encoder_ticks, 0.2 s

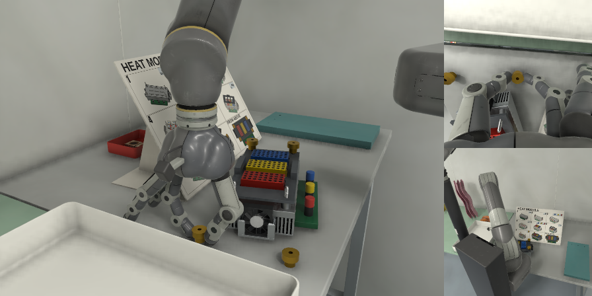R joints -55 44 -3 117 0 22 23, 342 372 26, 0 0 -100, 94 34 0, 19, tips 0 -23 176, 30 116 164, 0 19 178, -30 115 165. Torso joints 846. Base. Camera -67 699 361, 69 -64 -35, -68 -73 0
1420,2551,2019,3374,2043,2299,2312,19,0,-23,176,30,116,164,0,19,178,-30,115,165,846,0,0,2048

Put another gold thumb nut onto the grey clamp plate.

1418,2535,2016,3378,2039,2313,2309,4,0,-11,172,30,108,169,0,1,171,-30,109,169,846,0,0,2048
